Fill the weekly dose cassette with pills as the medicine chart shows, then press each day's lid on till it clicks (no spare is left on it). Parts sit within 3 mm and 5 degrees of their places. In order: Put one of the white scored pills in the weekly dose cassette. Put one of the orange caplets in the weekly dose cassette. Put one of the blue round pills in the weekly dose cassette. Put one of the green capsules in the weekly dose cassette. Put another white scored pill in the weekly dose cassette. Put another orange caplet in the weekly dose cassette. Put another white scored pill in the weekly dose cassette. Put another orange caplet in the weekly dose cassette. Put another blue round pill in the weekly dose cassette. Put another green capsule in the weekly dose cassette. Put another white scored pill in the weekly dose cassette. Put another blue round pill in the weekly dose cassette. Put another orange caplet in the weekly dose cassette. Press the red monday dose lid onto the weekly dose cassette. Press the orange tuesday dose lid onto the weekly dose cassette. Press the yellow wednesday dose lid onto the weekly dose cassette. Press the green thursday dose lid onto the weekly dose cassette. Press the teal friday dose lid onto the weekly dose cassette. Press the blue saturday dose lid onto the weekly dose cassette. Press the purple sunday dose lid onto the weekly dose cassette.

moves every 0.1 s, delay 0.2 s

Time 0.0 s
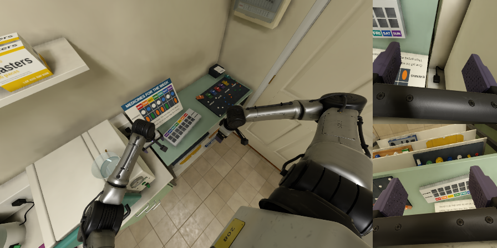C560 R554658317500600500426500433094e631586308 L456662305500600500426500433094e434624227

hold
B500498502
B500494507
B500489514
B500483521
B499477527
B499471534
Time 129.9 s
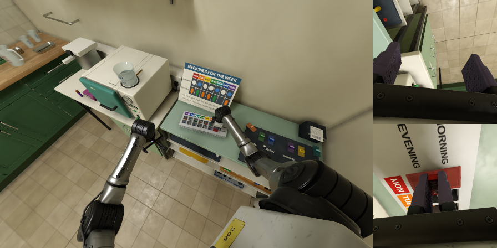C560 R556703362499600500472500404012e588656286 L456665314500600500426500433094e434628236

hold
hold
hold
R500497500
R500491500
R506484500500499500500
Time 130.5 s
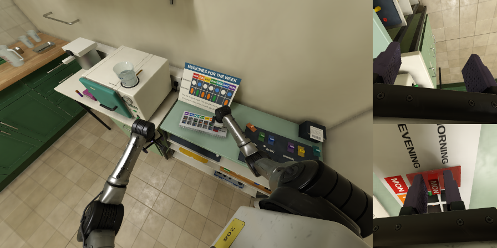C560 R556703362498600500472500404027e588656286 L456665314500600500426500433094e434628236

R516478501500497500500
R531480501500491499500
R546487501500482499500
R557494501500475500500e544482496
R562498502500473500500e544479495
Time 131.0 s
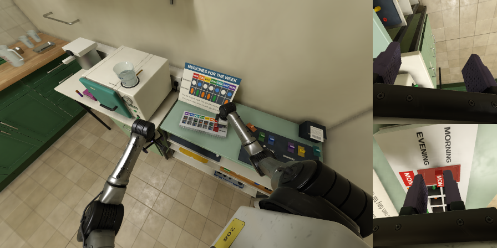C560 R563694362499600500478500402027e595654287 L456665314500600500426500433094e434628236

R563500502500472499500e543476495
R564500502500471499500e541473495
R564500501500472500500e537473496
R563501501500473500500e532474497
R555505502500479499500e523480498
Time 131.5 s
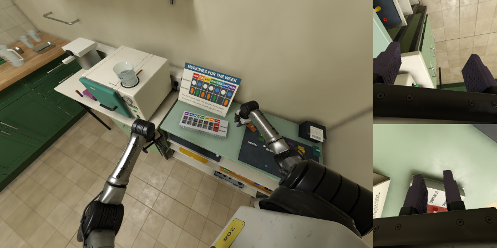C560 R596693363500600500528500404027e619642284 L456665314500600500426500433094e434628236

R543510502500489499500e512488500
R528513500500496500500e503496500
R513514500
R503511500
hold
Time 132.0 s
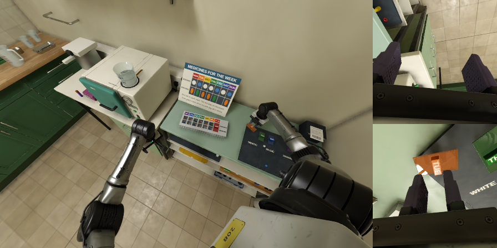C560 R622696363500600499556500417027e629633284 L456665314500600500426500433094e434627236

R500501500
hold
hold
R500503500
R500507500
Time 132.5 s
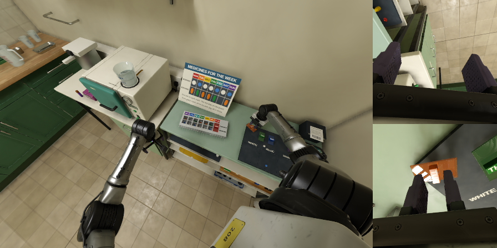C560 R623700363500600500556500417027e628634284 L456666314500600500426500433094e434628236

R500511499
R500514499500499500500
R500512500
R500508500
R500504500
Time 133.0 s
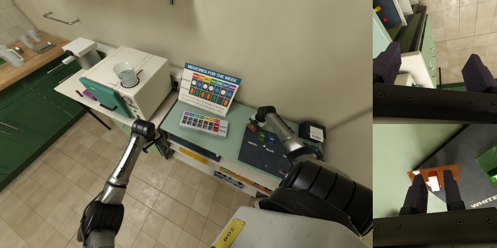C560 R623705363500600500557500418027e626635285 L456666314500600500426500433094e434628236

hold
hold
hold
R500500500500500500473
hold
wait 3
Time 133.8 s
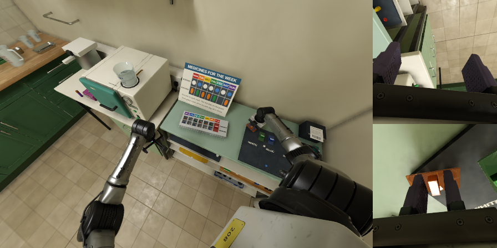C560 R623706363500600500557500418027e626636285 L456666314500600500426500433094e434628236

hold
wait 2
R500496500
R500490500
R497481500500501500500
R492470500500503500500
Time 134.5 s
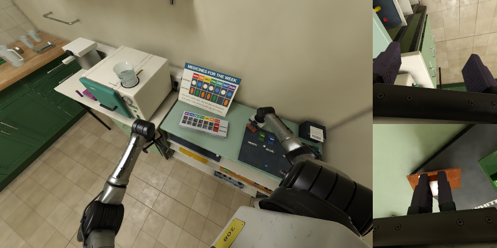C560 R623706363500600500557500418012e626635285 L456666314500600500426500433094e434628236

R480468500500507500500
R464475501500513500500
R448486501500518500500e482517503
R437495501500522500500e471524506
R434500501500525501500e465526508
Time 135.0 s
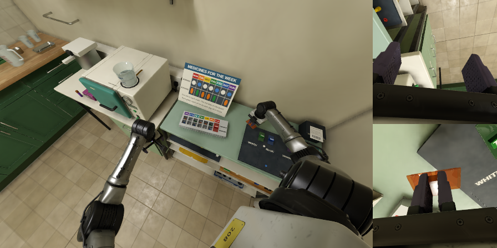C560 R614692363500600500547500412012e628634283 L457666314500600500426500433094e434628236

R433500501500525501500e460525509
R433500501500525501500
R432500501500525500500
R434502501500524500500
R436504501500521501500
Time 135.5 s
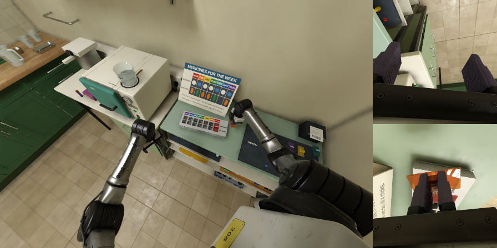C560 R579691364500600500504500400012e609647287 L456665314500600500426500433094e434628236

R446510501500515501500
R462518500500507500500
R479521500500502500500
R492518500
R499512500
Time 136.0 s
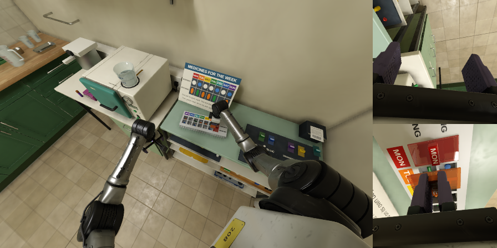C560 R549695364500600500472500404012e586655292 L456665314500600500426500433094e434628236

Re496502497
hold
hold
hold
hold
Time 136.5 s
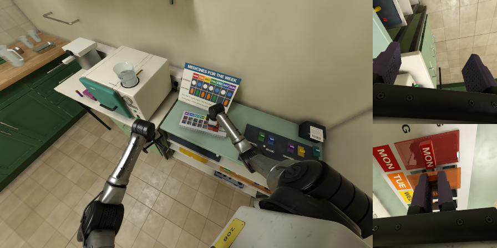C560 R546701364500600500472500404012e583656291 L456665314500600500426500433094e434628236

R501502500
R501503500
R501504500
R500504500
R500505499
R500505500
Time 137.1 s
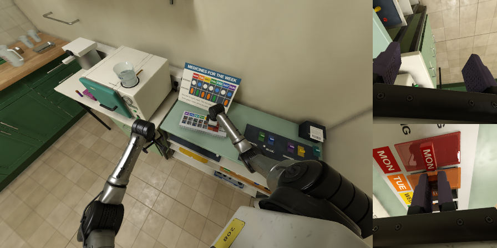C560 R547702364500600500472500404012e583656291 L456666314500600500426500433094e434628236

R500505500
R500505500
R500506499500501500500
R500505499
R500502500
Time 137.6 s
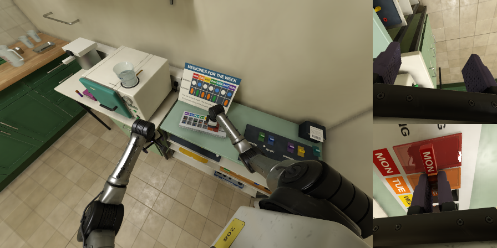C559 R545697365500600500474500403012e582650292 L456659313500600500427500432094e435622234

R500501500
R500499500
hold
hold
R500500500500500500500
hold
hold
hold
R500500500500500500515
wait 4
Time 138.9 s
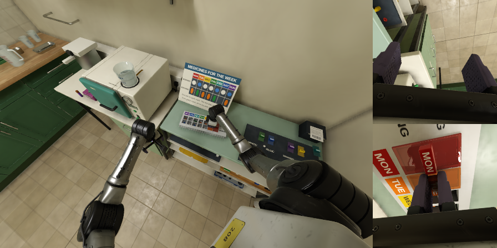C560 R547703364500600500472500404012e583656291 L456665314500600500426500433094e434628236

hold
R500498500
R500492500
R504484498
R514478496
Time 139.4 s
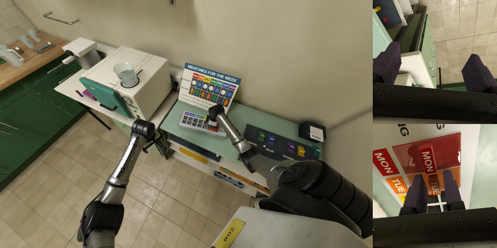C560 R547702364500600500472500404027e583656291 L456666314500600500426500433094e434628236

R528479492500504500500
R544486487500512500500
R552494483500520500500
R553499482499529500500e515506471
R548500484499535500500e505507472
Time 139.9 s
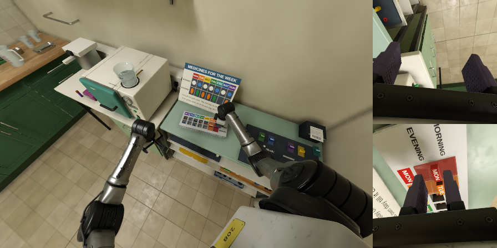C560 R561693360500600500460500408027e592655286 L456665314500600500426500433094e434628236

R545500486500537500500e501506475
R545500486500537500500e499505478
R545501485499537499500e498505481
R544501486499536499500e497505484
R544501486500536499500
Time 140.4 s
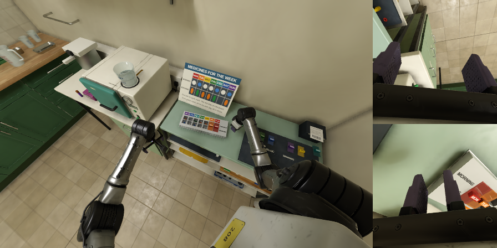C559 R586687352499600500413499450027e596652273 L456659313500600500427500432094e435621234

R544500486500537500500
R544500486500537500500
R544500487500537499500
R544500486500537499500
R544500486500536500500
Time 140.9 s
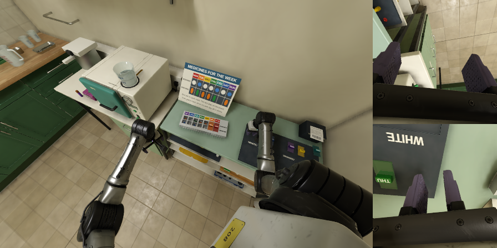C560 R611693344499600500402499519027e594660265 L456665314500600500426500433094e434628236

R544500486500536500500
R544500487500537499500
R544500487500536499500
R544500487500536500500
R545500486500537500500
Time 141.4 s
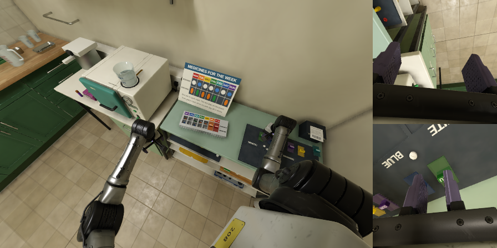C560 R635693336500600500437500577027e593660267 L456665314500600500426500433094e434628236

R544499487500536499500
R544500486499536499500
R545500486499536500500
R549499486500536500500
R553499485500532499500
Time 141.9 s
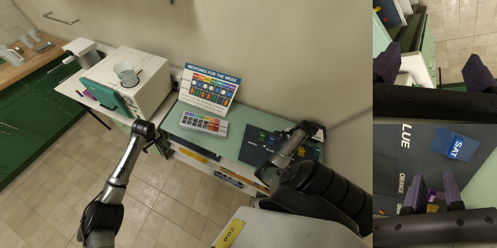C560 R659693328499600500501500600027e598657274 L456665314500600500426500433094e434628236

R557500483500522499500
R554502483500513499500
R545507487
R532512491
R516514496
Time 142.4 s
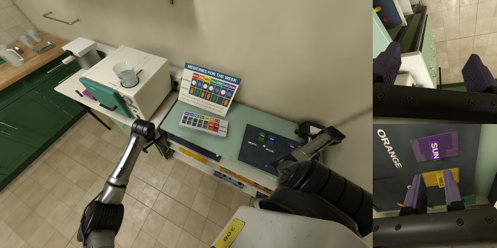C560 R688694319499600500543500590027e614647280 L457665314500600500426500433094e434628236

R505512499
hold
R500502500
hold
hold
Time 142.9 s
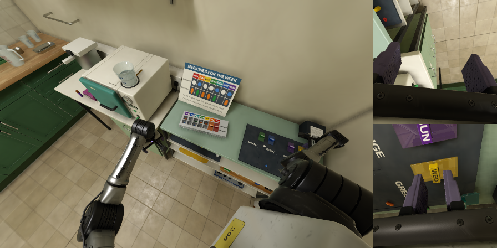C560 R694699317500600500543500590027e622641280 L456665314500600500426500433094e434628236

R500503500
R500506501
R500510501
R500514500
R500513500
R500508500
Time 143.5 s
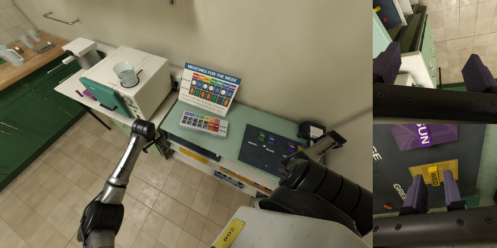C560 R694702317500600500543500590027e623640281 L456665314500600500426500433094e434628236

R501503501
hold
R500500500
hold
R499500500500500500473
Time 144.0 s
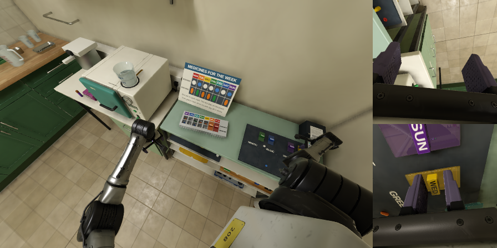C560 R694706317500600500543500590027e624639281 L456665314500600500426500433094e434628236

hold
hold
hold
hold
hold
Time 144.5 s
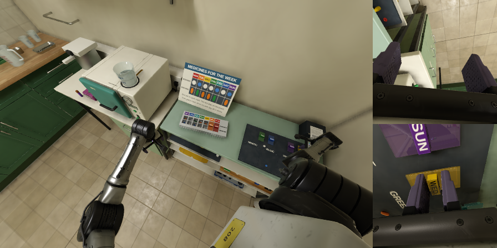C560 R694706317500600500543500590017e623639281 L456665314500600500426500433094e434628236

hold
R500494500
R500487500
R495476501
R488468504500498500500
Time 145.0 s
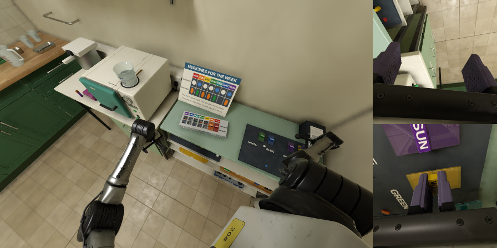C560 R694704317500600500543500590012e623640281 L456665314500600500426500433094e434628236

R472471509499494500500
R456479514499487501500
R446490516500477501500
R443498517500468501500
R445501517500463501500
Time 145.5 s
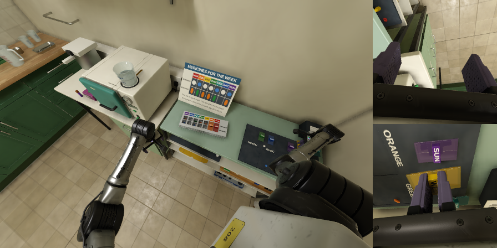C560 R680690322501600500529500596012e612648279 L456665314500600500426500433094e434628236

R447501517500461501500
R448501517500461500500
R448501516500461500500
R447501516499461501500
R448501516499462501500
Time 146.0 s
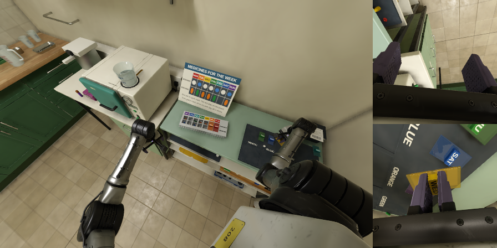C560 R651690331501600500462500592012e598657271 L456665314500600500426500433094e434628236

R449501516500462501500
R448501516500461501500
R448501516500461500500
R448501516500461500500
R449501516500461501500
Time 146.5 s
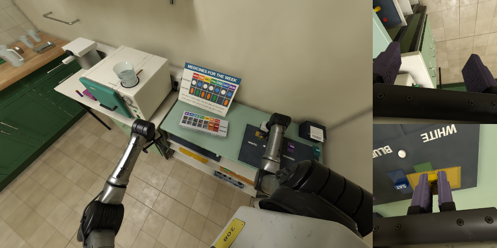C560 R623690340500600500410500544012e594660265 L456665314500600500426500433094e434628236

R448501517500461501500
R449501517500462500500
R448500517500461500500e499497515
R448500516500461501500
R448500516500461501500
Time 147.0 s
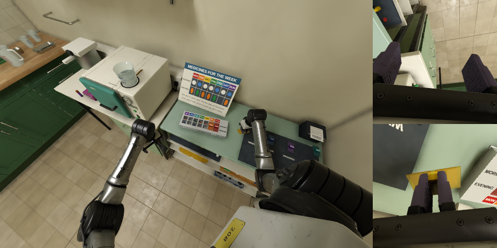C560 R595691349501600500403501474012e595659268 L456665314500600500426500433094e434628236

R449501516500462500500
R448501517500462500500
R445500518500464500500
R442500519500468500500
R441502519500478501500e469497530
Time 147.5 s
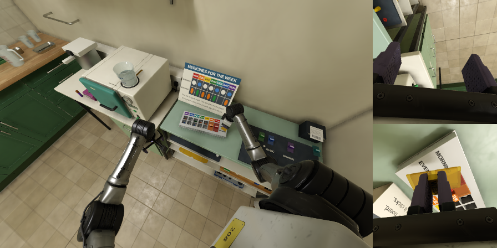C560 R566691358501600500445500416012e594657280 L456666314500600500426500433094e434628236

R442506518500488501500
R454515513500495500500
R471522509
R487521504
R497516501
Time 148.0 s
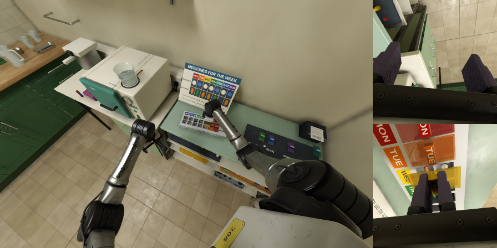C560 R538695367500600500472500404012e579655295 L456665314500600500426500433094e434628236

R501509500
hold
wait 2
R501501500
R502502500
R502502500
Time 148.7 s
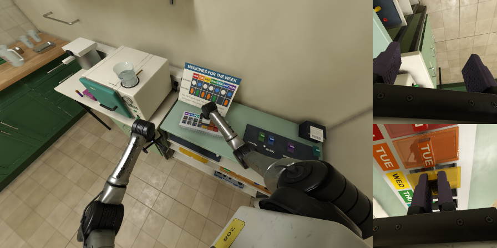C560 R536701367500600500471500404012e575655295 L456665314500600500426500433094e434628236

R501503500
R500504500
R500505500
R500505500
R500505500
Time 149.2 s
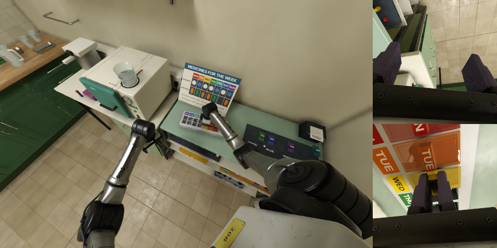C560 R537702367500600500471500404012e575655295 L456665314500600500426500433094e434628236

R500506499
R500507499
R500505500
R500503499500500500500
R500502499
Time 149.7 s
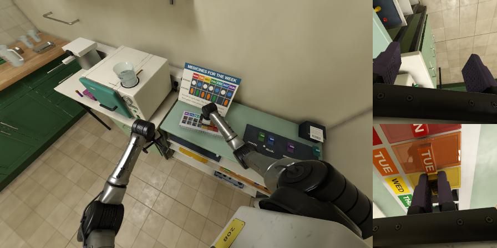C560 R537703367500600500471500404012e575655295 L456666314500600500426500433094e434628236

R500500500
hold
hold
hold
R500500500500500500515
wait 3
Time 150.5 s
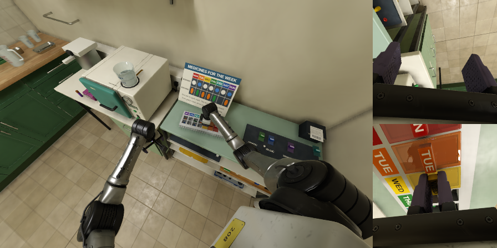C560 R537703367500600500471500404012e576655295 L456665314500600500426500433094e434628236

hold
hold
R500496500
R500490500
R506484498500501500500
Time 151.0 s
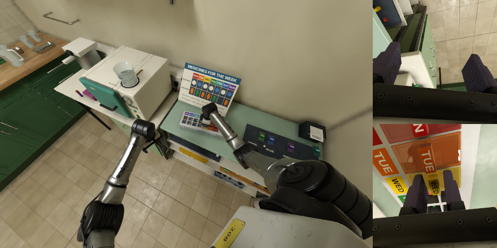C560 R537703367500600500471500404027e575655295 L456665314500600500426500433094e434628236

R516479496500503500500
R527480494500510500500
R534487493500522500500
R535495492500530500500e506508481
R533499492499534500500
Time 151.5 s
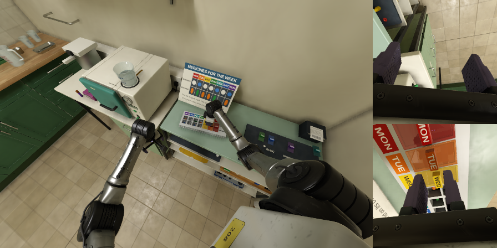C560 R543694366500600500464500407027e581655293 L456665314500600500426500433094e434628236

R531500492499537500500
R531501493500537500500
R531501493500537499500
R531500493500537499500
R531500493500536500500
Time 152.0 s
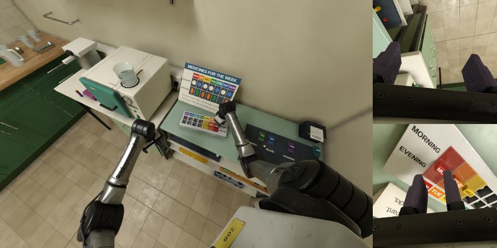C560 R561693362499600500416499446027e582659283 L456665314500600500426500433094e434628236

R531500493500536500500
R531501493500537499500
R530500493500537500500
R531500493500536500500
R531500493500536500500
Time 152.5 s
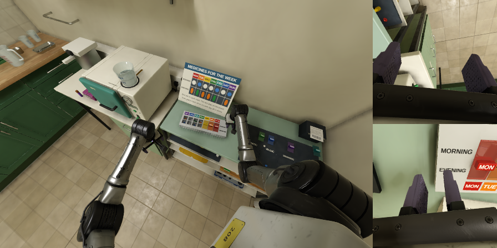C560 R578693358500600500401500513027e578661277 L456665314500600500426500433094e434628236

R531500493500537499500
R530500493500537499500
R531500493500536500500
R531500493500536500500
R531500493500537499500
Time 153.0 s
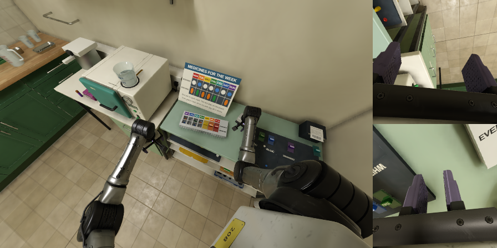C560 R595693354500600500433500574027e573662277 L456665314500600500426500433094e434628236

R530500493500537499500
R531500493500536500500
R531499494500536500500
R534500493500535500500
R540501491500531500500
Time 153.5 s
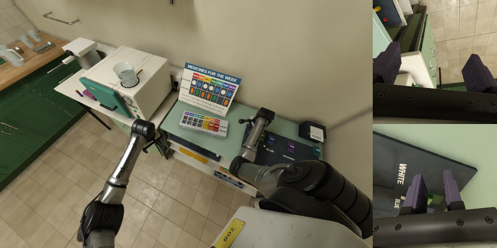C560 R612693350500600500496500600027e569661282 L456665314500600500426500433094e434628236

R542504490500522499500
R538509492500510499500
R527513494
R513514497500500500500
R504511499
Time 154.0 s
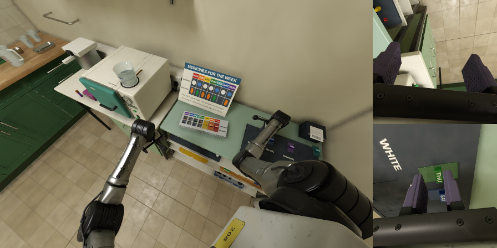C560 R633695345500600500542500591027e575658288 L456665314500600500426500433094e434628236

hold
hold
hold
hold
R499503500
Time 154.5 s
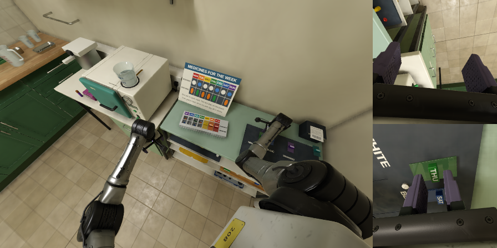C560 R636699344500600500542500591027e578658287 L456665314500600500426500433094e434628236

R500506500
R500511500
R500514500
R500512500
R500508500
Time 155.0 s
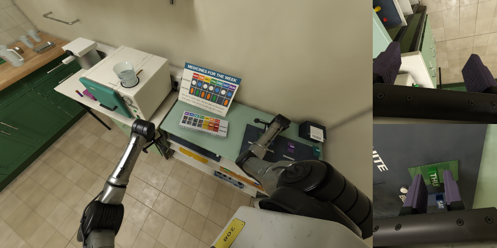C560 R636703344500600500542500591027e578658287 L456665314500600500426500433094e434628236

R500504500
hold
hold
hold
R500500500500500500473
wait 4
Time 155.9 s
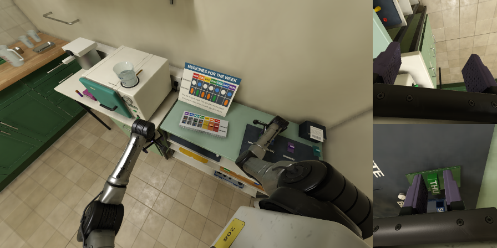C560 R636706344500600500542500591027e578658287 L456665314500600500426500433094e434628236

hold
hold
hold
R500496500
R500490500
